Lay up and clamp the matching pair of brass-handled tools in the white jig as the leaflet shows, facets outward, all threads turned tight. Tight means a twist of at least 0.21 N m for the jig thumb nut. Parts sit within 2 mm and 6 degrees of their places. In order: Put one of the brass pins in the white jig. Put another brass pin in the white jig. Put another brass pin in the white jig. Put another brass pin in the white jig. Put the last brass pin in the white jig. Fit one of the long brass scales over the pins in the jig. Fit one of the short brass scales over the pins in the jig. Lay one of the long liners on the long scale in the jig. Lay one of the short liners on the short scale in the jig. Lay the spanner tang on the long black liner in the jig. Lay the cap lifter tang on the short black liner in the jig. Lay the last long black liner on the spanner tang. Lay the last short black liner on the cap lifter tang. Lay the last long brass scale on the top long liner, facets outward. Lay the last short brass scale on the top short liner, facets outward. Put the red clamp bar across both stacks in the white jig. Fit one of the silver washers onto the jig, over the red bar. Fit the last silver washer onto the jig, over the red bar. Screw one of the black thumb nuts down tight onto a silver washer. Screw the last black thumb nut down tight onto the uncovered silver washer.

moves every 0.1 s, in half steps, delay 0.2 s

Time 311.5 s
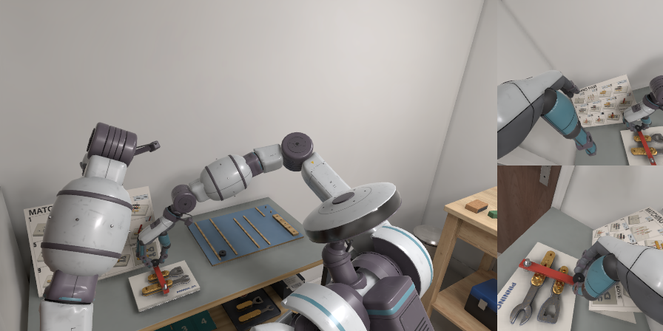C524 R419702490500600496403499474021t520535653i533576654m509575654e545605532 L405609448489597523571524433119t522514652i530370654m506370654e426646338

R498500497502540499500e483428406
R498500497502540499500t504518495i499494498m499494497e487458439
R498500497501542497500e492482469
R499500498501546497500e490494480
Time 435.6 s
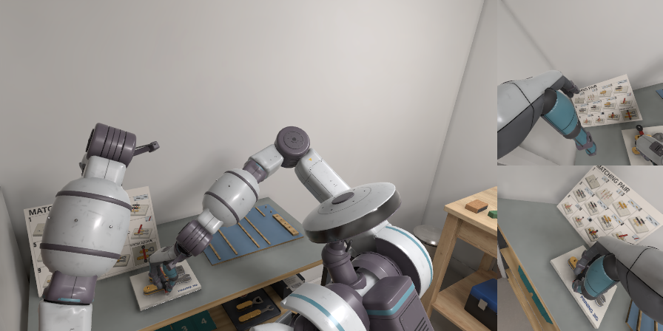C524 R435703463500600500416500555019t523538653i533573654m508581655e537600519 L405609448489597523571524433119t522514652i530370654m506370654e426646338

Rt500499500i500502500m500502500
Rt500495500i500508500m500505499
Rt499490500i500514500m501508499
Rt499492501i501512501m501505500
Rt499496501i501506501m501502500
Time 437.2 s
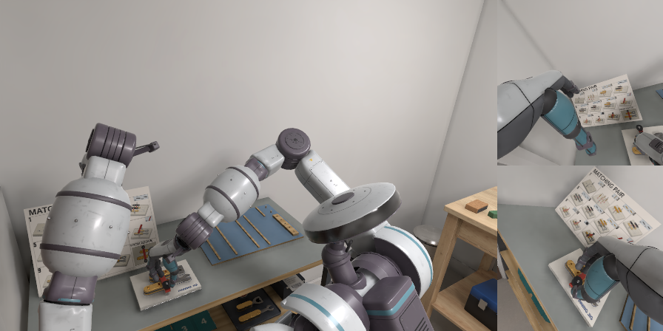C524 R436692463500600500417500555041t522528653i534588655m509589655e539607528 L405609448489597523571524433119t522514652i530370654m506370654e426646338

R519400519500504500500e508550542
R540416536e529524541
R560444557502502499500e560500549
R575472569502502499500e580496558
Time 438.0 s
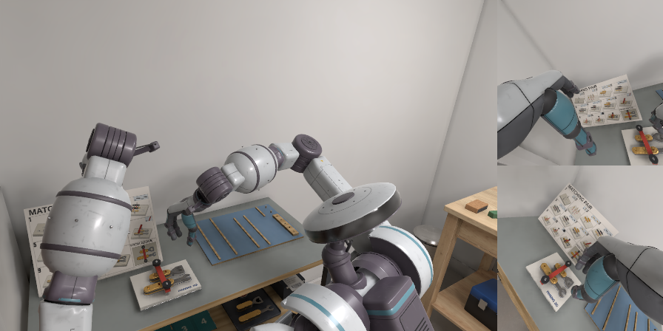C524 R454665480499600501419499558041t522528653i534588655m509589655e560616549 L405609448489597523571524433119t522514652i530370654m506370654e426646338

R530526528
R510522508
R499512498
hold
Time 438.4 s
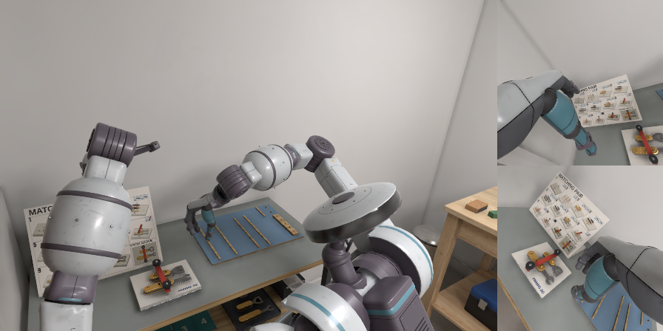C524 R463671489500600500419500559041t522528653i534588655m509589655e568620555 L405609448489597523571524433119t522514652i530370654m506370654e426646338

R500500500
hold
hold
hold
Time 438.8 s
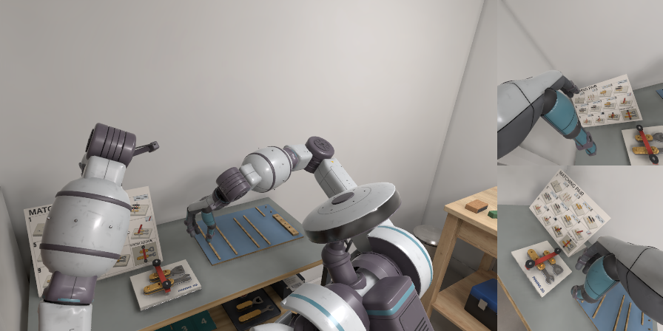C524 R463671489500600500419500559041t522528653i534588655m509589655e568621555 L405609448489597523571524433119t522514652i530370654m506370654e426646338

hold
hold
hold
hold
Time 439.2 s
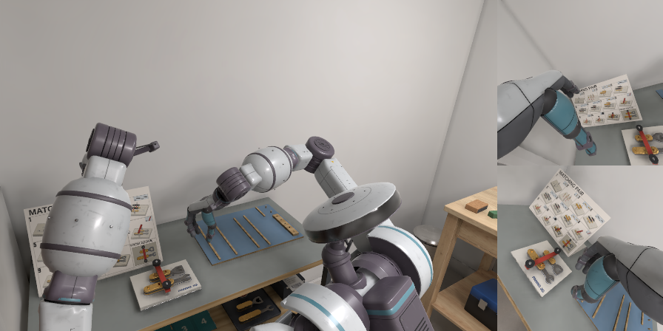C524 R463671489500600500419500559041t522528653i534588655m509589655e568621555 L405609448489597523571524433119t522514652i530370654m506370654e426646338

hold
hold
hold
hold
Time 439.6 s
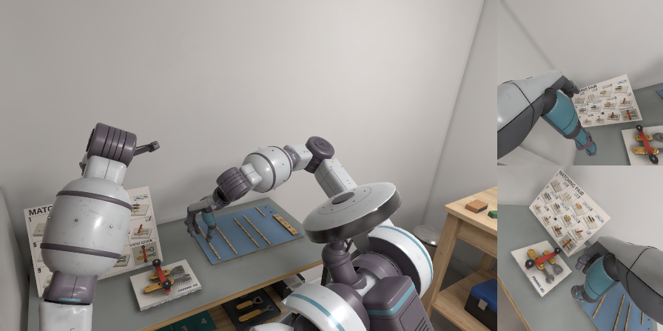C524 R463671489500600500419500559041t522528653i534588655m509589655e568621555 L405609448489597523571524433119t522514652i530370654m506370654e426646338

done
